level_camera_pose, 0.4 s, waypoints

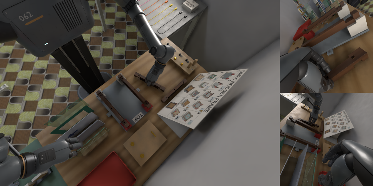R -246 560 -22, 1 100 1, 92 -1 38, 31, tips 17 23 123, 26 70 125, 6 70 124, -13 40 67. L 94 785 367, 0 100 0, 51 0 86, 14, tips 17 -28 123, 25 -59 124, 6 -59 125, -13 -40 66. Base. Camera 805, 4 94 34, 100 -4 0
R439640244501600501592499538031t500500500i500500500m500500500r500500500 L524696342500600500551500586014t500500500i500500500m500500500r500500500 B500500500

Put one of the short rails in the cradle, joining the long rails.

R439640244501600501592499538030t500501500i500501500 L524695342500600500551500586000t503474491i499513495m500512494r500500495
